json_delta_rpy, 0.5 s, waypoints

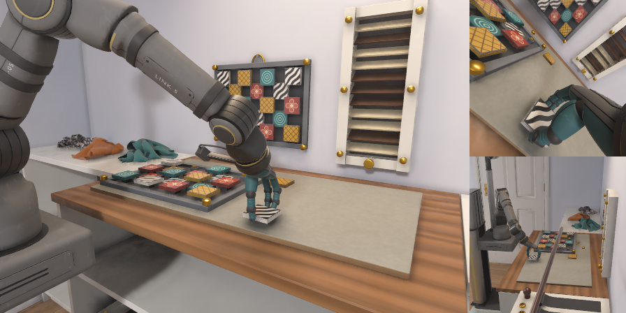R 387 -341 37, 1 0 -100, 100 -5 1, 51, tips 13 7 105, 17 71 105, 3 71 105. Base. Camera -126 -616 270, 82 54 -21, 55 -84 -1

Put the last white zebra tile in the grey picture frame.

{"arm": {"position": {"x": 86.1, "y": 68.6, "z": 34.1}, "rotation": {"roll": 0.0, "pitch": 0.0, "yaw": 1.3}, "grip": 0.46, "thumb": {"thumb_x": 0.4, "thumb_y": 14.9, "thumb_z": -1.0}, "index": {"index_x": -0.3, "index_y": -8.3, "index_z": -0.6}, "middle": {"middle_x": 0.1, "middle_y": -5.0, "middle_z": -0.7}}, "base": {"forward": 0.1, "left": -0.1, "turn_left": 0.0}}
